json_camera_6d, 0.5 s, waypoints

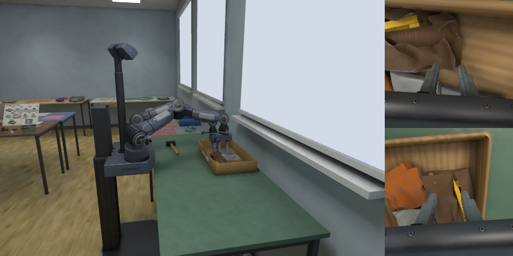R 210 152 1600, 0 97 24, -98 5 -20, 40. L 174 177 1860, 5 100 -2, -19 3 98, 31. Base. Camera 688, 0 -97 -25
{"right": {"position": [0.210, 0.152, 1.600], "rotation": [0.201, 0.237, -0.950, -0.980, 0.049, -0.195], "gripper": 0.040}, "left": {"position": [0.174, 0.177, 1.860], "rotation": [-0.981, 0.045, -0.191, -0.190, 0.032, 0.981], "gripper": 0.031}, "base": [0.000, 0.000, 0.000]}

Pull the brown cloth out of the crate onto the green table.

{"right": {"position": [0.210, 0.152, 1.600], "rotation": [0.201, 0.237, -0.950, -0.980, 0.049, -0.195], "gripper": 0.040}, "left": {"position": [0.174, 0.199, 1.865], "rotation": [-0.980, 0.046, -0.192, -0.192, 0.003, 0.981], "gripper": 0.031}, "base": [0.000, 0.000, 0.000]}
